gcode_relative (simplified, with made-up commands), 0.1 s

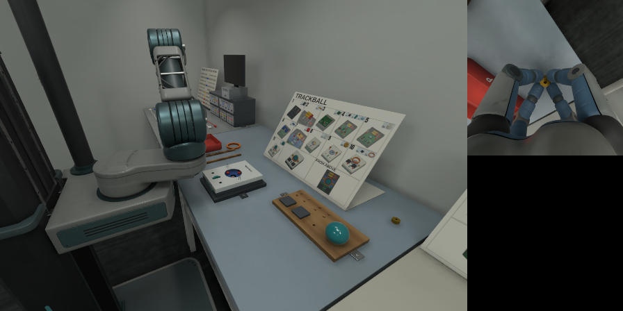R 267 398 835, 0 0 -100, -11 99 0, 14, tips 0 -17 157, 17 0 157, 0 17 157, -17 0 157. Base. Camera 122 -572 1224, 37 81 -45, 90 -43 -2

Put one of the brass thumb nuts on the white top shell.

G91 G1 X5.3 Y-15.5 Z4.1 A0.0 B0.0 C3.6 S0.1
